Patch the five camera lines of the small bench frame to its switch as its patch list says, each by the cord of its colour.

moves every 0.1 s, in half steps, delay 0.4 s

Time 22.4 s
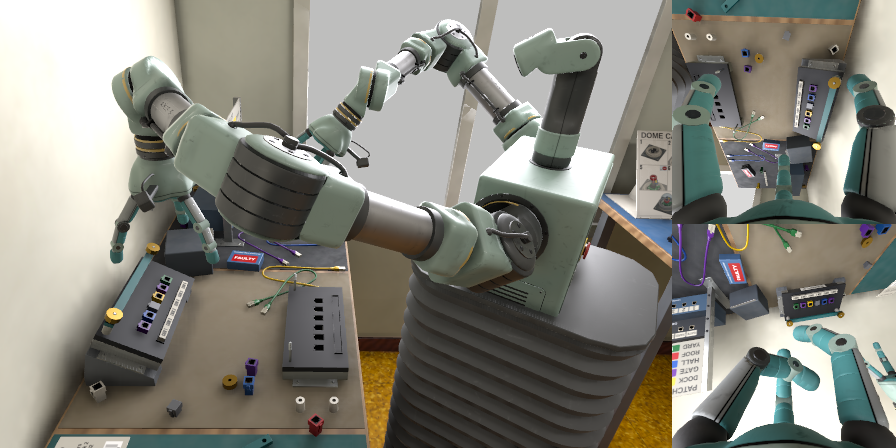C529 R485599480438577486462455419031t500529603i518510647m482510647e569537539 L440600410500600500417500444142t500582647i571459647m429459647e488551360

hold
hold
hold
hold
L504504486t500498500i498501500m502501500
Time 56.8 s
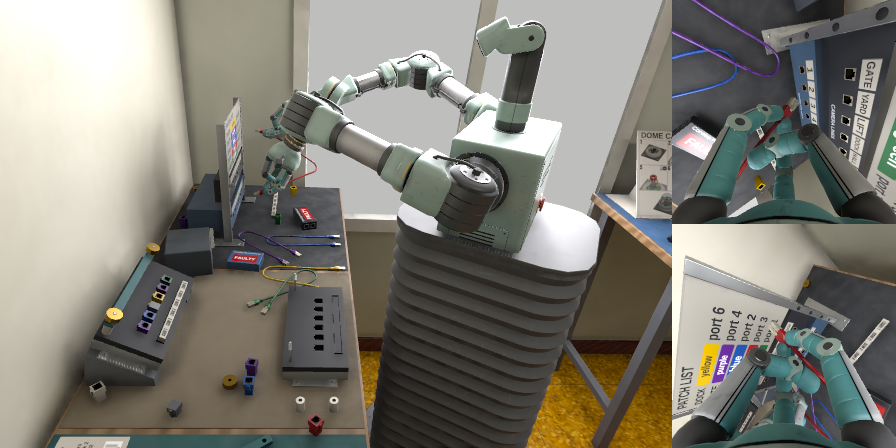C529 R454614595416554507554584496015t500528600i508505647m491505647e570564607 L457642554447585493421448468016t500472600i509495647m492496647e491570490

R504518504 L460566517488516518500
L448570505
L446556497
L452536493
L468516495
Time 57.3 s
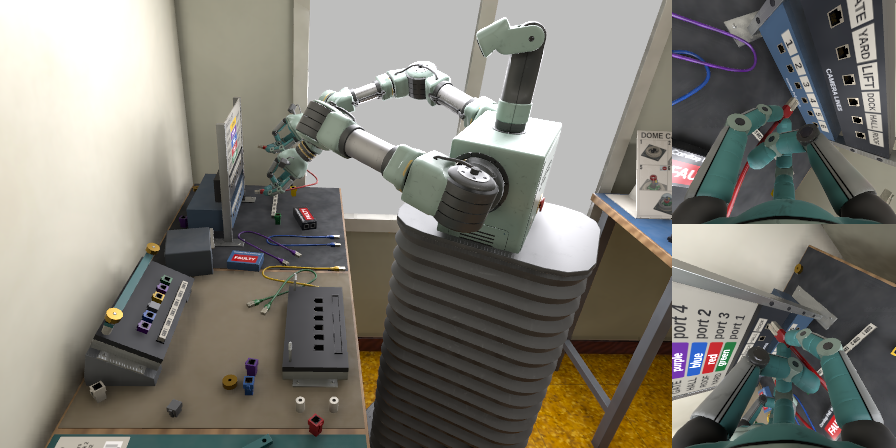C529 R454626600418557494557582504015t500528600i508505647m491505647e570571610 L456647563430571493430429493016t500472600i509495647m492496647e498579501

L484506494
hold
hold
hold
hold
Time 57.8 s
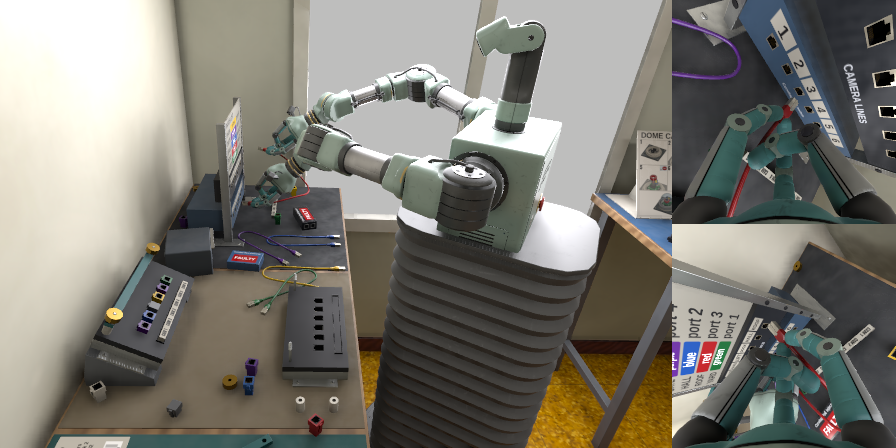C529 R454628600418557492557582505015t500528600i508505647m491505647e570573610 L446657564426567494433426498016t500472600i509495647m492496647e499591502

hold
R502498492
R502498488 L500496492
hold
R504498488
hold
